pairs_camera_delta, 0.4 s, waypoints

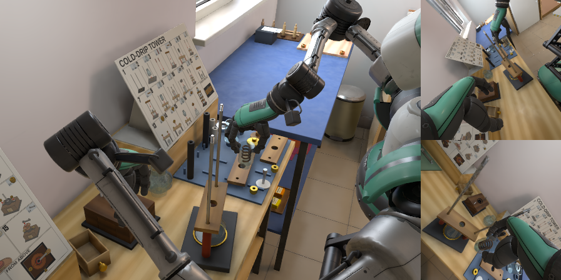R 88 18 915, -1 75 66, -98 -13 13, 31, tips 15 23 124, 23 69 126, 6 69 125, -10 43 56, -22 42 51. L -138 111 665, -4 84 55, -19 53 -82, 66, tips 15 -6 124, 24 -86 125, 6 -87 126, -10 -40 66, -21 -39 60. Base. Camera 1565, 4 -83 -55

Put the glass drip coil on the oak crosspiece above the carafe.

R: position x=-40 y=+57 z=-24 rotation rx=-0.4 ry=-1.6 rz=-0.9 grip=-15 thumb thumb_x=+1 thumb_y=+14 thumb_z=-3 index index_x=-1 index_y=-8 index_z=-2 middle middle_x=+0 middle_y=-6 middle_z=-2 ring ring_x=+0 ring_y=+0 ring_z=+0 little little_x=+0 little_y=+0 little_z=+0 | L: position x=+0 y=+0 z=+0 rotation rx=+0.1 ry=+0.0 rz=+0.0 thumb thumb_x=+0 thumb_y=+0 thumb_z=+0 index index_x=+0 index_y=+0 index_z=+0 middle middle_x=+0 middle_y=+0 middle_z=+0 ring ring_x=+0 ring_y=+0 ring_z=+0 little little_x=+0 little_y=+0 little_z=+0 | base forward=+0 left=+0 turn_left=+0.0
